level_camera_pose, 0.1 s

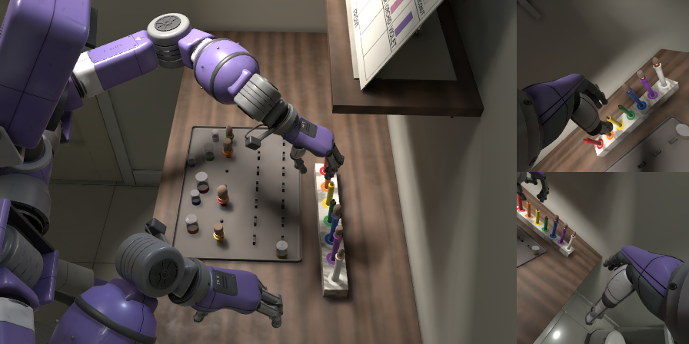R -44 792 376, 0 100 0, 99 0 13, 96, tips 15 -12 123, 21 106 124, 4 106 125, -13 107 122. L 112 866 731, 12 99 6, -97 10 21, 38, tips 14 -20 124, 24 -73 125, 7 -73 125, -10 -41 64. Base. Camera 1055, -1 77 64, 100 1 0
R489698344500600500599500513096t500500500i500500500m500500500r500500500 L528717433512599506403510521038t500500500i500500500m500500500r500500500 B500500500

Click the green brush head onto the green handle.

L520720443509599507400508505038m500499500r500500502
